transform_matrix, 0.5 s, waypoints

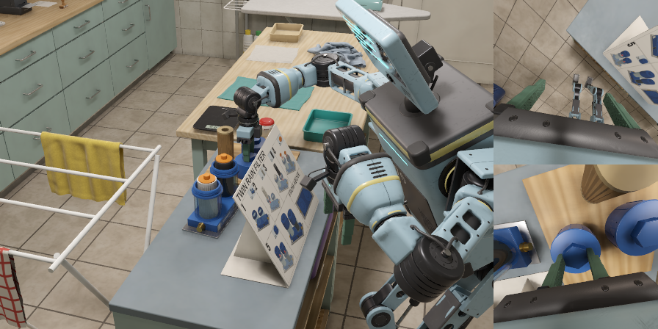R 439 -488 884, -1 1 -100, -49 -87 0, 41. L 383 199 1082, 0 0 -100, 0 -100 0, 110. Base. Camera 802 1201 1876, -18 -84 -51, -98 21 -1
right matrix: 0.874 -0.487 -0.010 0.439 -0.487 -0.874 0.005 -0.488 -0.012 0.000 -1.000 0.884; gripper: 0.041
left matrix: 1.000 0.001 0.001 0.383 0.001 -1.000 -0.002 0.199 0.001 0.002 -1.000 1.082; gripper: 0.110
base: 0.000 0.000 0.000

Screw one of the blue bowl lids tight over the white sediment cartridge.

right matrix: 0.880 -0.475 -0.007 0.445 -0.475 -0.880 0.007 -0.480 -0.010 -0.002 -1.000 0.920; gripper: 0.027
